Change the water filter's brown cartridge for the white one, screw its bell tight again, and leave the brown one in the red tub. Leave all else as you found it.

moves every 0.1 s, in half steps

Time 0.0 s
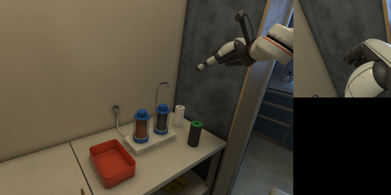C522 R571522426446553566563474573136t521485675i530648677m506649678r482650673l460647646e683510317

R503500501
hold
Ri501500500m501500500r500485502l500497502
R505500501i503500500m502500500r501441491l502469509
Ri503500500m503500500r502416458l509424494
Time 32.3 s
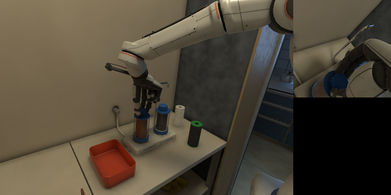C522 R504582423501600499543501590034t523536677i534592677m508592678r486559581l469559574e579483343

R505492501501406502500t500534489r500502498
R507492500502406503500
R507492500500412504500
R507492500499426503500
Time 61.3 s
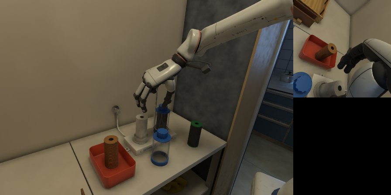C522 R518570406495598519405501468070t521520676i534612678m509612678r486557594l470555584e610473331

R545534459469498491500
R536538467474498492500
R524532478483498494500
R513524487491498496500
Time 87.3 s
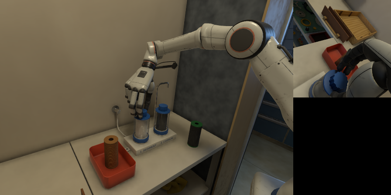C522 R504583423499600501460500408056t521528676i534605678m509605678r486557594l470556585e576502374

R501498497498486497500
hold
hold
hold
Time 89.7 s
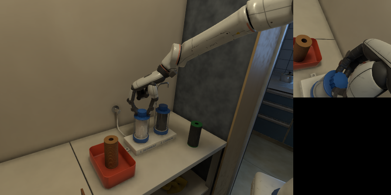C522 R504583423500600499401500516034t521539676i533594677m508593677r486559581l469559573e597478347

R502502499503552498500
R502502499503546498500
R502502499502540499500
R502502499502538499500
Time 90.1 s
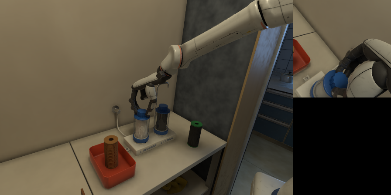C522 R504583422499600499417500556034t521539676i533594677m508594677r486561579l469560572e599476340

R502502499502534499500
R502502499501534497500
R503502501501534497500
R503502501501536497500
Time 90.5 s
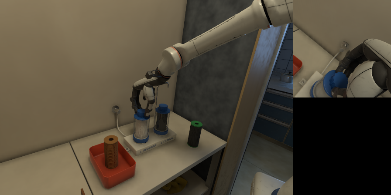C522 R504583422499600499434500575034t522539676i533594677m508593677r486561579l469560572e600475338

R503502501501540497500
R503502501501546497500
R501502502501550497500
R501502502501560497500
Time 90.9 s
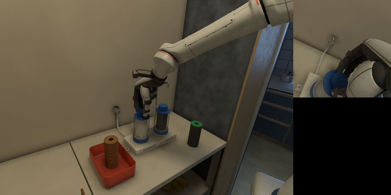C522 R504583422499600499458500591034t522539676i533594677m508593677r486561579l469560572e597476337

R504502502501574497500
R502502503501586497500
R502502503501590497500t503543483
R502502503500592496500
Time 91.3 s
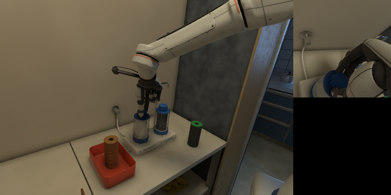C522 R504583422498600500513500599034t522538676i533594677m508593677r486561579l469560572e586480340

R502500503500596496500
R504500502500592496500
R504500502499574498500
R504500502499552498500
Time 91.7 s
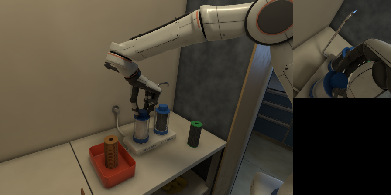C522 R504584422499600501573500569034t520538676i533593677m508593678r486561579l469560572e569491348

R505500501499540498500
R505500501499538498500
R505500501497538499500
R504500500498538501500
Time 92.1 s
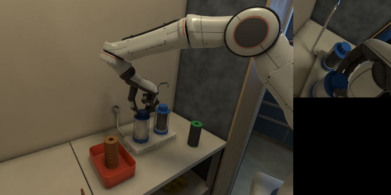C522 R504584423500600500591500541034t516538676i533592677m509594678r486561579l469560572e563498353

R504500500500540500500t510544484
R503500498499540498500
R503500498497540499500
R505500497498538501500t514544484
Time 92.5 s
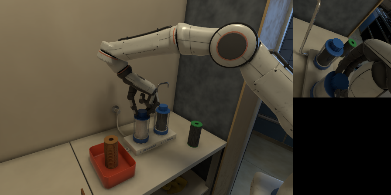C522 R504584423501600501599499514033t512538675i534591677m509595678r486561579l469560572e558505358

R504500495498528501500
Rt520544484i497484495m499476491
R503498498500498500500
Rt523544483i496484494m498476490
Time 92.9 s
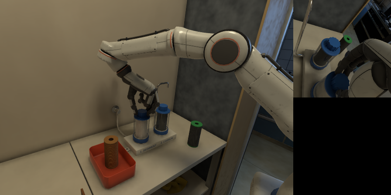C522 R504584423501600501600499507033t510539675i535590677m510595678r486561579l469560572e557507359

hold
Rt523545483
hold
Rt518532490i497488496m499483493
R503498498499502503500t505510498i499496499m500495498
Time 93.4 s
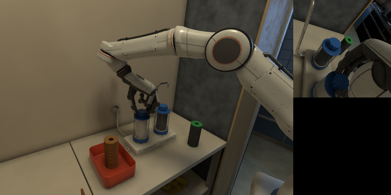C522 R504584423501600501600499509033t511538675i534591677m510596678r486561579l469560572e557507359

Rt500499500i500501500m500501500
R503498498498502501500t500499500i500501500m500501500
R502496499498498501500t500499500i500502500m500502500
R502494499t500499500i500502500m500502500
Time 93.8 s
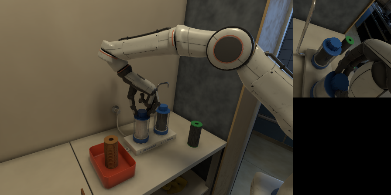C522 R504583423500600500599500510039t511536676i535593677m510598678r486561579l469560572e558506359

R503492501500496500500t502494500i499506500m500506500r500499502l500499502
R503486501500494500500t507488500i499514500m499510500r500498506l500499504
R502480499500492500500t508486501i499518501m499514500r500498505l501497508
R503466498501486502500t506485501i500518501m499515500r500498509l501498505
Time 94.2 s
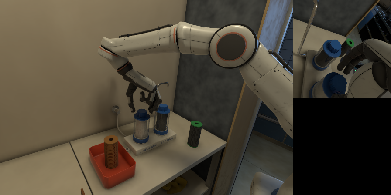C522 R504581423500600500599500514061t517525676i534607678m509608678r486559584l468558576e559505358

R507456496501480502500t504488501i500513501m500513500r500500506l502497505
R514446489504476502500t502492500i500507500m500507500r500500505l501498504
R523444479507474503500r500500503
R534444468510472506500r500500503l500500503
